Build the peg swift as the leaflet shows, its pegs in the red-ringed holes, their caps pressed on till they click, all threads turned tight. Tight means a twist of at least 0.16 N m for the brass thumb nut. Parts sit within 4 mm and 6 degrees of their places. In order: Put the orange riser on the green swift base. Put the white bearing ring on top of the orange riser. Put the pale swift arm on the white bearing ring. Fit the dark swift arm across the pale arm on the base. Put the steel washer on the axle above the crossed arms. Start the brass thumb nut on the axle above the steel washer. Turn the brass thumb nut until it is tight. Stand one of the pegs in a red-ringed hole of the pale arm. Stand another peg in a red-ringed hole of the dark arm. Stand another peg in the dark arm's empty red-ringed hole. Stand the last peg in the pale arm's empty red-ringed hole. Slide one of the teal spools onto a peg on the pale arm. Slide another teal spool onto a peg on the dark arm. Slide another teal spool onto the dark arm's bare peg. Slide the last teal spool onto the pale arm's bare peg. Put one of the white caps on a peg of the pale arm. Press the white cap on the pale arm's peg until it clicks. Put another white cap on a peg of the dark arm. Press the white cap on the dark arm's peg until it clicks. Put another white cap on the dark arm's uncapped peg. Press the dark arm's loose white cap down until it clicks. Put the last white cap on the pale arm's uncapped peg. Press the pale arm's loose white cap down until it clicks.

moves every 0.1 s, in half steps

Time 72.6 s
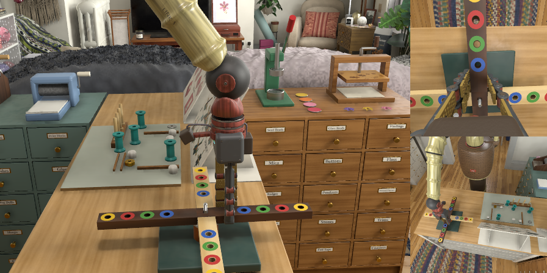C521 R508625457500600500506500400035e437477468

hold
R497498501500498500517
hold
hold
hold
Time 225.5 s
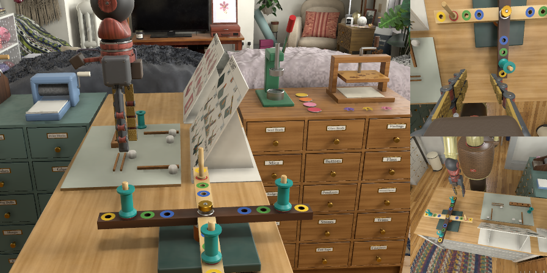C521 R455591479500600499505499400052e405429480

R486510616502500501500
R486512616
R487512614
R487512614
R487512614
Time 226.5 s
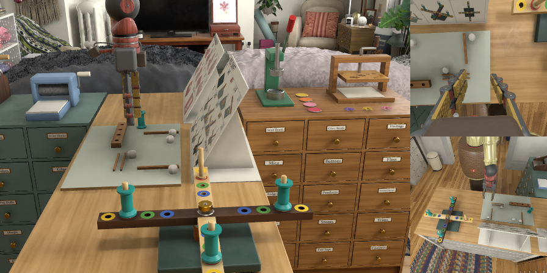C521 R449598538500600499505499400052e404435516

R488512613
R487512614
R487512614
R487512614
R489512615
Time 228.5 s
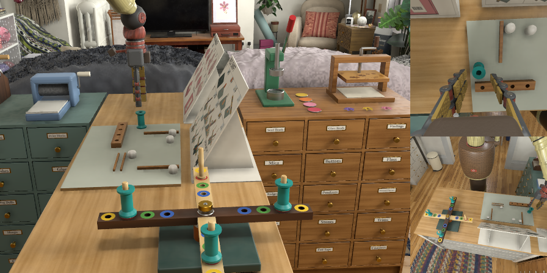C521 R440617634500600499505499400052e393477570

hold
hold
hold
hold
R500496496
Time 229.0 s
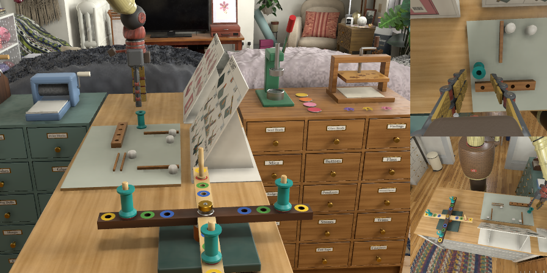C521 R440617634500600500505500400052e394477570

hold
hold
hold
R498510499
R499524497
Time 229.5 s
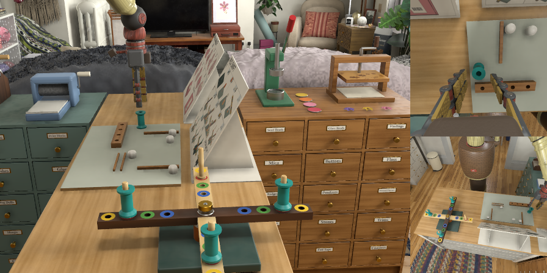C521 R441619634500600500505500400052e394477570

R497538496
R499536497502500501474
R498530499
R499520497
hold
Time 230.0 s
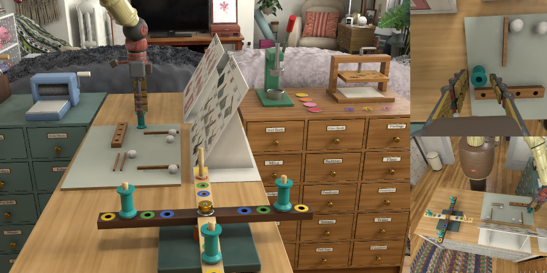C521 R441627634499600500505500400047e395485571

R496500496
hold
hold
hold
R499496497500500500493
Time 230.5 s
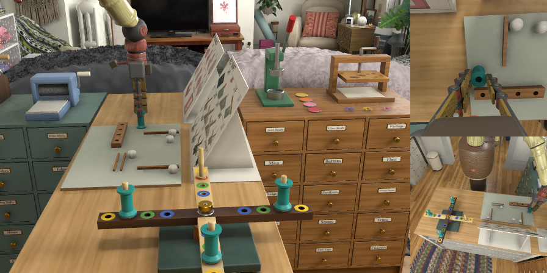C521 R441627634500600500505500400032e395485571

hold
hold
R500474491
R506452479
R517432453501500498500
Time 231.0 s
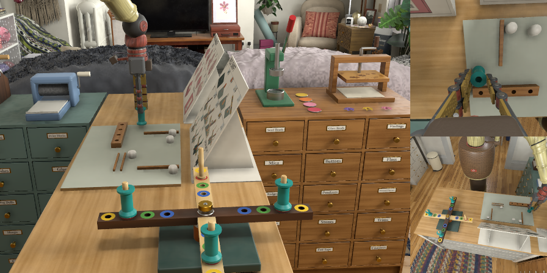C521 R442622631500600500505500400032e395481569

R525432425
R533438409
R536450402
R538462398
R539466396
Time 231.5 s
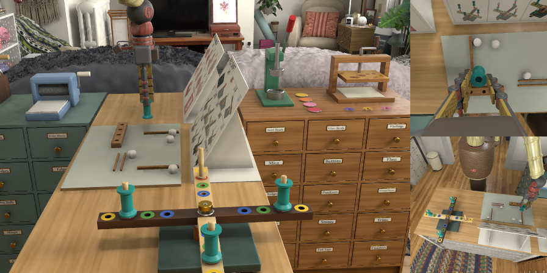C521 R450610611500600501505501400032e400463557

R539470396
R538470394
R538470394
R538468394
R540468395
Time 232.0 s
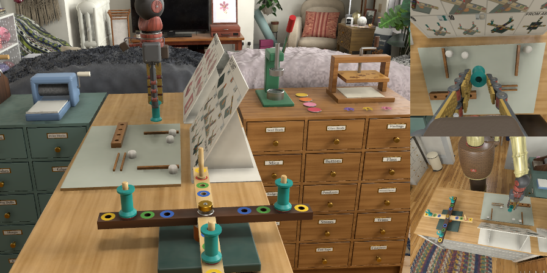C521 R461602582500600501505501400032e406452542

R540470395
R539470396
R539470396
R539468396
R538470394
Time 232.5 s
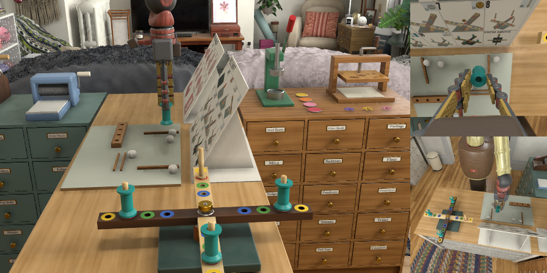C521 R471596556500600501505501400032e411445526

R540468395
R540470395
R541468397
R539470396
R539470396
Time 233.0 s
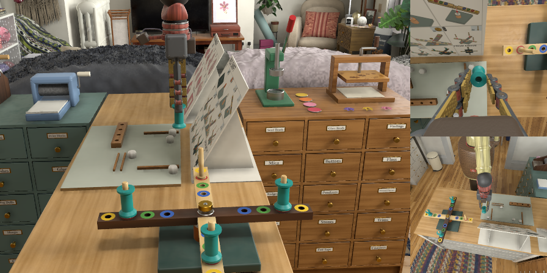C521 R481589529500600501505501400032e414440510

R540470395
R540468395
R537470396
R538478398
R534490405
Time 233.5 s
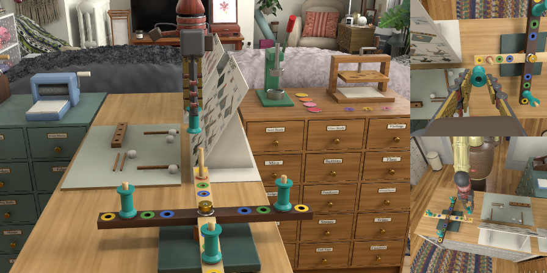C521 R492583503500600501505501400032e417438495

R525508429
R513522457
R502520483
R500504496498500499500
R498496499
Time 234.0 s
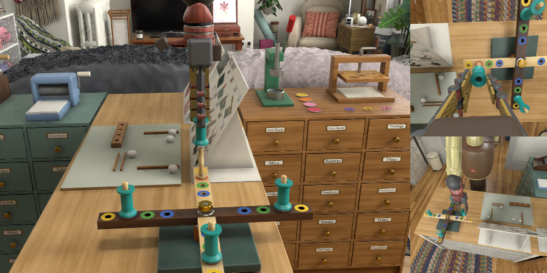C521 R495587496500600501505501400032e420442490

hold
hold
hold
Re513502502
hold
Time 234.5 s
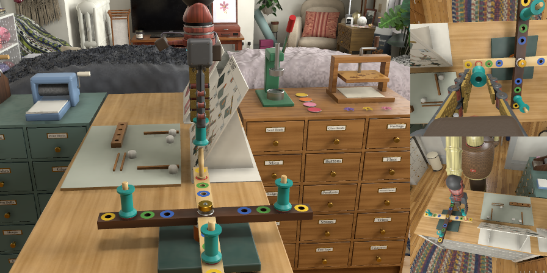C521 R495587496500600500505500400032e420442490

R496496498
hold
hold
hold
R497504496
R497512496
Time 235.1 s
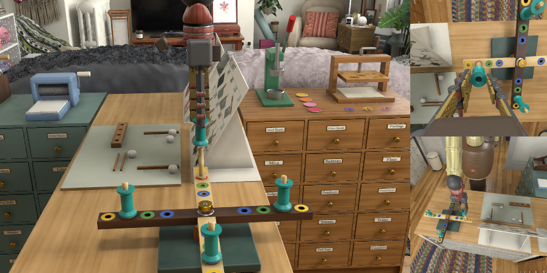C521 R495587496500600500505500400032e421441490

R497518496
R498518499
R498520499
R498526499
R499538497
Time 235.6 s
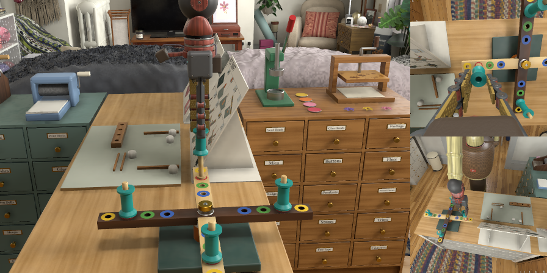C521 R495594496499600500505500400032e423446491

R499550497
R496558498
R498556499
R498540499
R496522498
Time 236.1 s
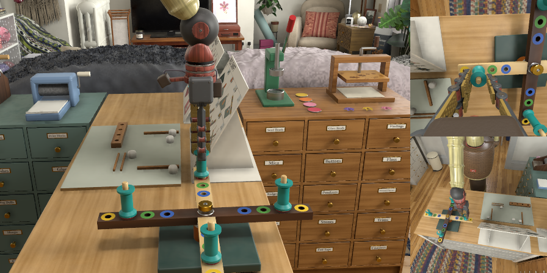C521 R495607496499600500505500400032e428455491

R497506496
hold
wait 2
R498496499500500500516
hold
hold
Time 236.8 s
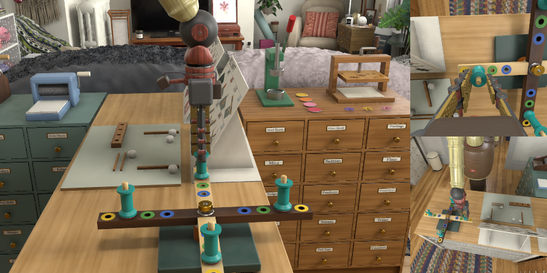C521 R495608496500600500505500400032e428456491

hold
hold
hold
hold
hold
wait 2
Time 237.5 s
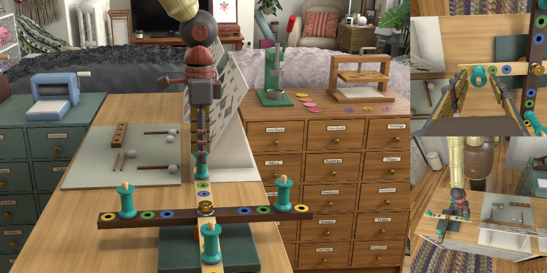C521 R495608496500600500505500400048e428456491

R497470496
R496444498
R497422501
R492428507500506500500
R486458522500518500500
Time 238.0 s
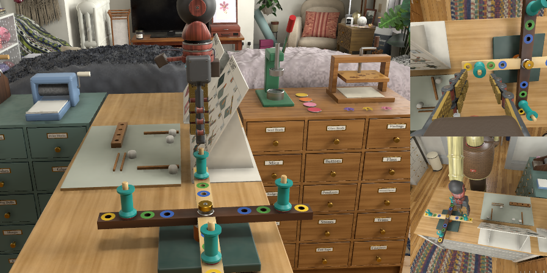C521 R494596496500600500504500400048e423447491

R480496539500530500500
R476522548499538502500
R478528547500540500494
R479528541502542501500
R478524534502542501500
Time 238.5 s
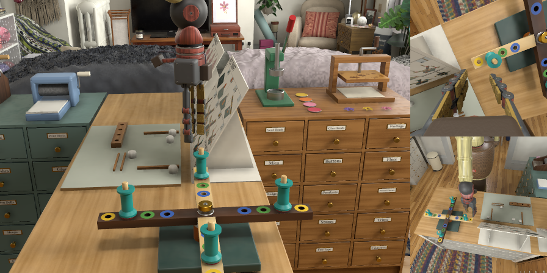C521 R489600508500600500469500405048e423448498

R483520529502542501500
R483520529501540498500
R484520528501540498500
R484518528500540500500
R485518526502542501500
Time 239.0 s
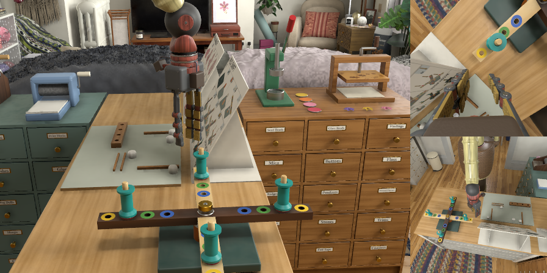C521 R486606516500600500437499422042e423451503

R486518527502542501500
R485518526501542498500
R485516526501540498500
R485516526500540500500
R486518527500540500500
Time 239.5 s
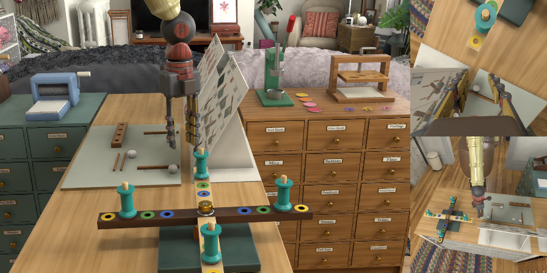C521 R483611522500600500415500447042e423454507

R485520530500542500500
R484522532503542499500
R481524533503542499500
R479526537501540498500
R478530543500540500500
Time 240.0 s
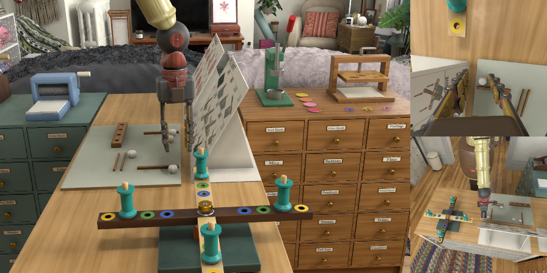C521 R479618531500600500402500481042e424459514

R476536548500540500500
R477540540502532501500
R485536530503522499500
R491522513501512498500
R494506504
